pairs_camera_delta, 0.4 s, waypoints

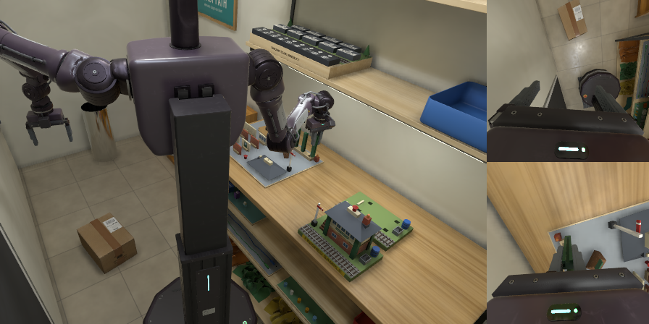R 328 -90 1532, -5 80 59, -92 19 -34, 15. L -727 -84 1291, -5 81 59, 95 -14 28, 110. Base. Camera 941, 5 -80 -59

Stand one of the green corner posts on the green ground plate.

R: position x=+64 y=+65 z=-82 rotation rx=-1.4 ry=+20.3 rz=+15.2 grip=-15 | base forward=+0 left=+0 turn_left=+0.0
